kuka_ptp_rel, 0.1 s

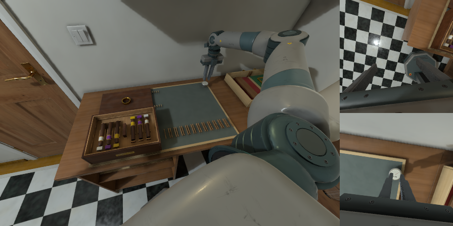R joints 100 72 -115 67 -81 77 -161, 559 -706 908, 0 0 -100, -42 -91 0, 22. L joints -26 128 27 119 118 -71 42, 483 374 1103, 0 0 -100, 0 -100 0, 128. Torso joints 710. Base. Head -37 50. Camera 116 -47 1430, 51 -38 -77, -60 -80 0

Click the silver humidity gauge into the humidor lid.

; hold
